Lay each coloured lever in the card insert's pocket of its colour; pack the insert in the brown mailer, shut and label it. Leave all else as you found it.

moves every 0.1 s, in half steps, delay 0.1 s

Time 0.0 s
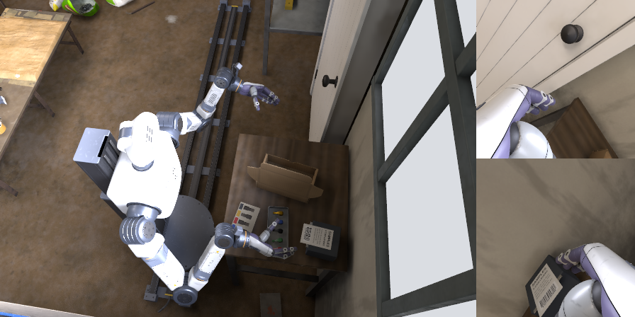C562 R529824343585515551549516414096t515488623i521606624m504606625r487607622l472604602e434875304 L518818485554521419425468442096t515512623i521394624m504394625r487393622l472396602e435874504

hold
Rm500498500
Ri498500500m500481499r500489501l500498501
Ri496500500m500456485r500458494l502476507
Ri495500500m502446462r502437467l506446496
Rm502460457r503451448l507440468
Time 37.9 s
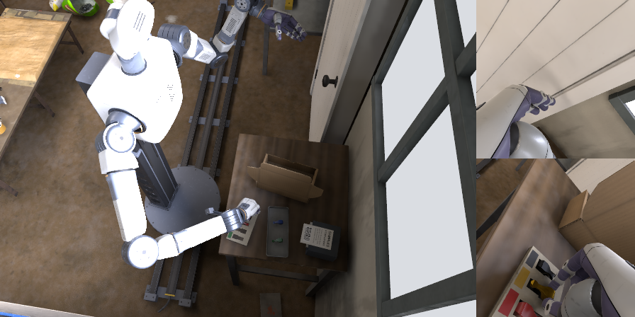C562 R497850371522597491537500593004t515533624i516558625m507545562r490543556l478542551e414771316 L538745509539521410416468456096t515512623i521394624m504394625r487393622l472396602e459801542

hold
Rt502508498i501492498
Rt500503499i500497499
Rt500499500i500501500
Rt500497500i500503500
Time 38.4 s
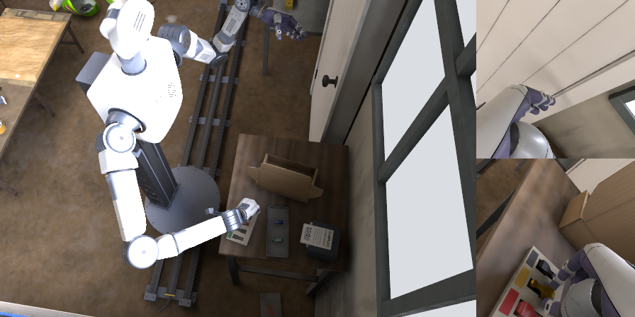C562 R497850371522597491537500593005t515532624i516559625m507545562r490543556l478542551e414771316 L538745509539521410416468456096t515512623i521394624m504394625r487393622l472396602e459801542

Rt500497500i500504500
hold
hold
hold
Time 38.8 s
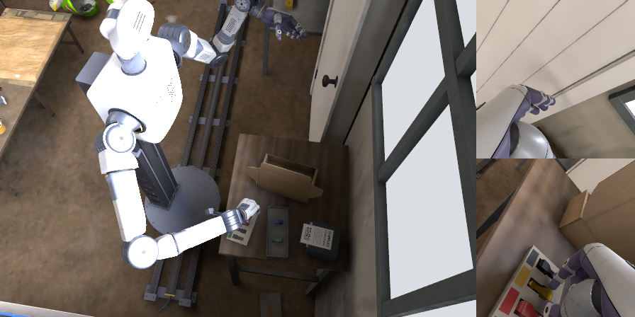C562 R497850371522597491537500593009t515529624i516561625m507545562r490543556l478542551e414771316 L538745509539521410416468456096t515512623i521394624m504394625r487393622l472396602e459801542

Rt500501500i499503501
hold
R500496500
R506476500500498500500i500503500
R518456497500494497500m500500502r500499502l500499501
R552454489498482493500t500499500m500500504r500498504l500498504
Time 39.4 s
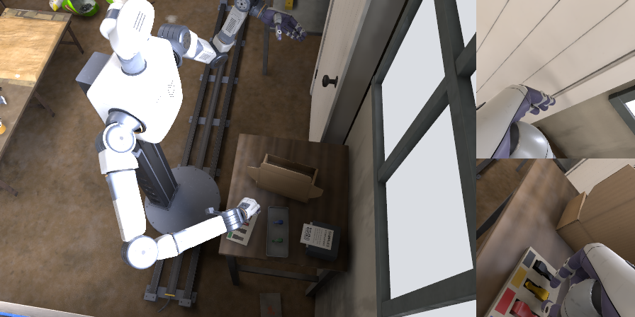C562 R499846371523597492535500594010t515530624i516564625m507545563r490543556l478541551e415769315 L538745509539521410416468456096t515512623i521394624m504394625r487393622l472396602e459801542

R584468483498470487500m500498508r500497505l500499503
R609484479498464485500i499500500m500499504r500499506l501499505
R612500478496462483500m500498505
R595508482496466486500m500499504r500501503l500500503
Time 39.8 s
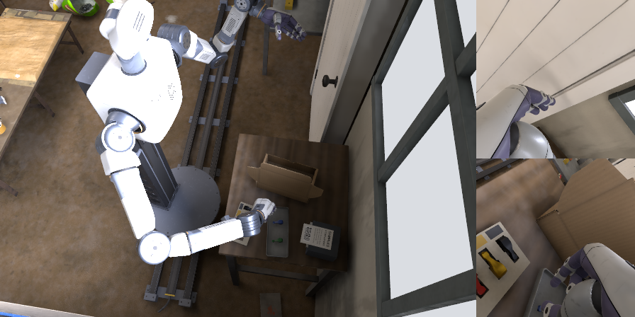C562 R519842367534594497512499599010t515529624i515565625m507543569r490541563l479540557e429773322 L538745509539521410416468456096t515512623i521394624m504394625r487393622l472396602e459801542

R567510487496474489500r500500502l500500502e561510540
R536506492498486493500r500500502
Rm500501502
Rr500499501l501500501
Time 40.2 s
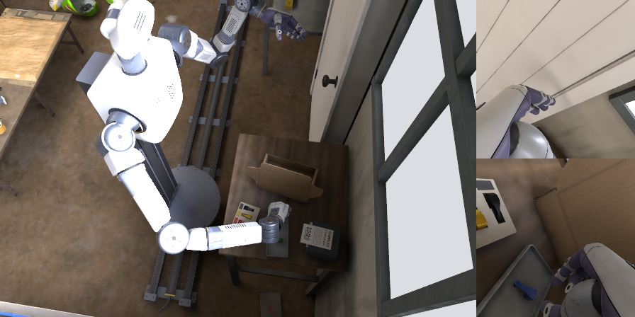C562 R529843365539592500500500600010t515529624i515565625m507543573r490541565l478540559e437774328 L538745509539521410416468456096t515512623i521394624m504394625r487393622l472396602e459801542

hold
R500500500
hold
R500510500
R497530497498502499500
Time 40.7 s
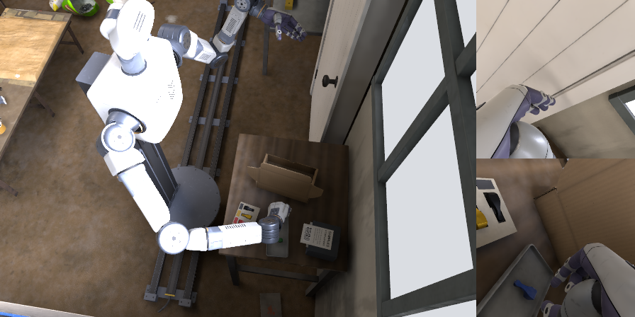C562 R529843365539592500500500600010t515529624i515565625m507543574r490540566l479540559e437775328 L538745509539521410416468456096t515512623i521394624m504394625r487393622l472396602e459801542

R497542497
R497540497
R498526499
R500512500
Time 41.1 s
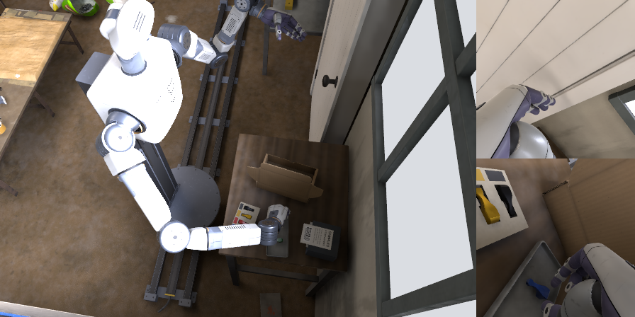C562 R528851365539592499501501600010t515529624i515565625m507543574r490540566l479540559e437778330 L538745509539521410416468456096t515512623i521394624m504394625r487393622l472396602e459801542

hold
hold
hold
Rt500504500i501495500
hold
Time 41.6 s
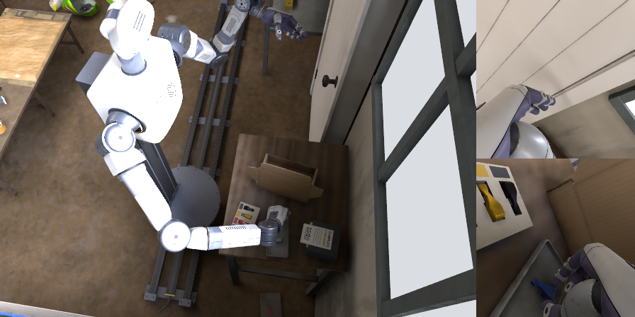C562 R528851365539592499501501600010t515529624i515565625m507543574r490540566l479540559e437778331 L538745509539521410416468456096t515512623i521394624m504394625r487393622l472396602e459801542

Rt500504500i501495500
Rt500503500i500495500
Rt500501500i500498499
Rt501505499i501494498m500500499r500500499l500500499
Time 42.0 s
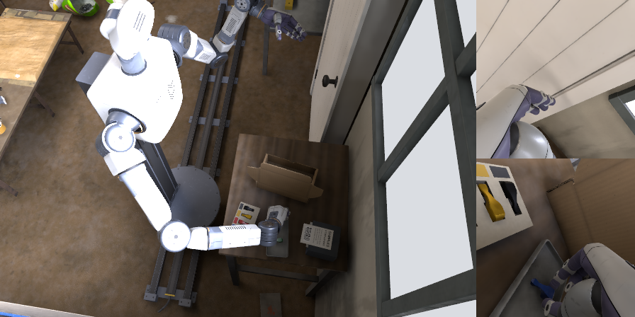C562 R528851365539592499501501600004t515532624i516560626m507543574r490540566l479540559e437778331 L538745509539521410416468456096t515512623i521394624m504394625r487393622l472396602e459801542

Rt501510497i502490496m500500497r500500497l500500497
Rt501511496
Rt501512497i502489497m500500497r500500497l501500497
Rt501511497m500500497r500500497
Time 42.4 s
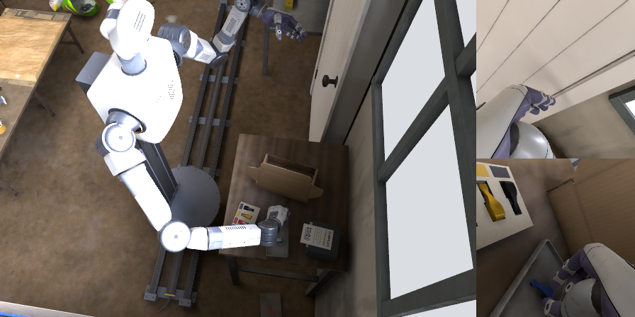C562 R528851365539592499501501600003t515534624i516559625m507544571r490540563l479540557e437778331 L538745509539521410416468456096t515512623i521394624m504394625r487393622l472396602e459801542

Rm500500497r500500497l500500498
Ri501489496m500500497r500500497l500500498
hold
R500490500m500500497r500501497l500501498
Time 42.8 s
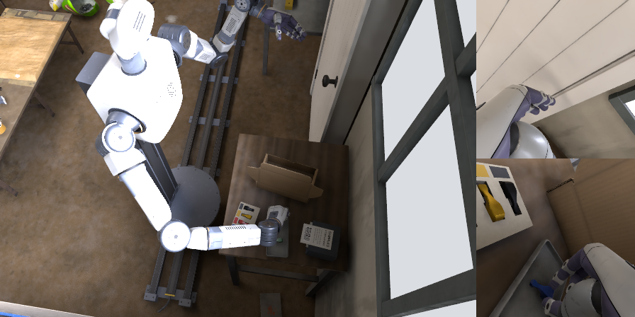C562 R528851365539592499501501600003t515534624i516559625m507544568r490540560l479540554e437778331 L538745509539521410416468456096t515512623i521394624m504394625r487393622l472396602e459801542

R497472500
R484460497502504501500m500500497l500501498
R461462490502512504500r499501499e460472457
R435472483502520507500
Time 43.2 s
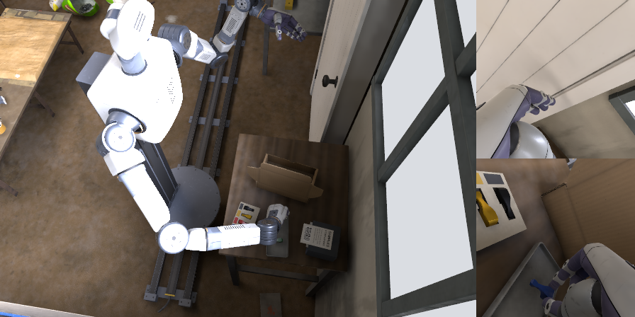C562 R526846364539592499503500600003t515534624i516559625m507544565r490541557l479541552e433775325 L538745509539521410416468456096t515512623i521394624m504394625r487393622l472396602e459801542

R415482479502526510500m500501498r500501499l500501499
R402492478502528513500
R401500477504528511500
R405508478504528511500r499502499
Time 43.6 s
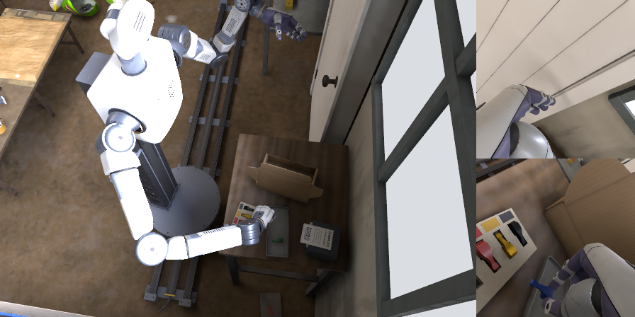C562 R508842360531595493521500598003t515534624i516559625m507545562r490542556l478542551e415769315 L538744509539521410416468456096t515512623i521394624m504394625r487393622l472396602e460801542

R416512480504524511500
R441518485503518508500
R470528492502510504500e483494495
R489528498
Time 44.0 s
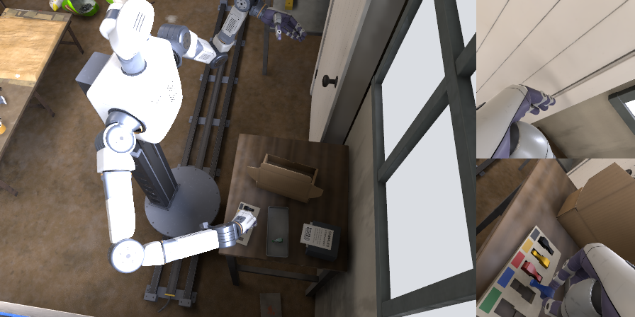C562 R492846356524597491537500593003t515534624i516559625m507545562r490543555l478542551e405765312 L538744509539521410416468456096t515512623i521394624m504394625r487393622l472396602e460801542

R498514499499500502500
hold
hold
hold
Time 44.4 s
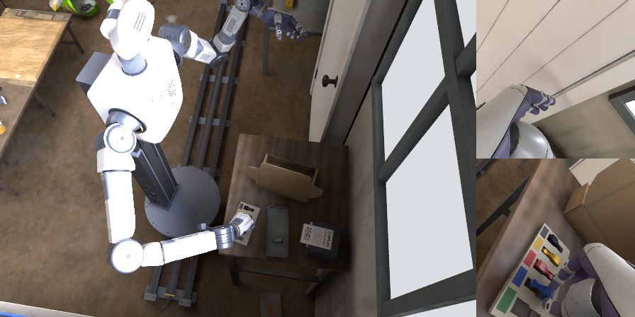C562 R491848356523597490537500593003t515534624i516559625m507545562r490543555l478542551e405766312 L538745509539521410416468456096t515512623i521394624m504394625r487393622l472396602e459801542

R502500501
R503502503500500503500
R502508501
R500514500
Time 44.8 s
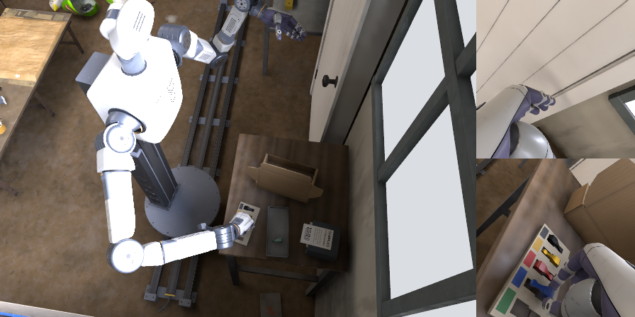C562 R492849356522597490537501593003t515534624i516559625m507545562r490543555l478542551e406766312 L538745509539521410416468456096t515512623i521394624m504394625r487393622l472396602e459801542

hold
hold
hold
hold
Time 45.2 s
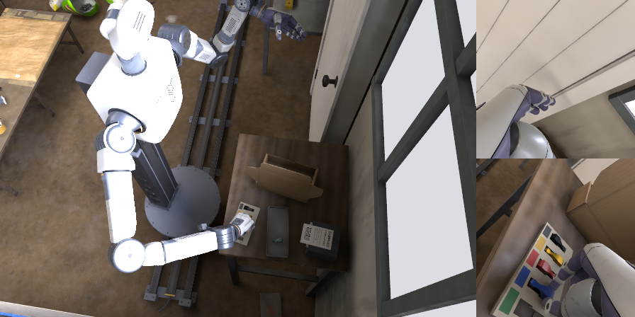C562 R491850356522597490537501593003t515534624i516559625m507545562r490543555l478542551e406767312 L538745509539521410416468456096t515512623i521394624m504394625r487393622l472396602e459801542

Rt501506498i501495498
Rt500501500i500500501
Rt500498500i500502500
Rt500496500i499504500
hold
Rm500500501r500499501l500500501
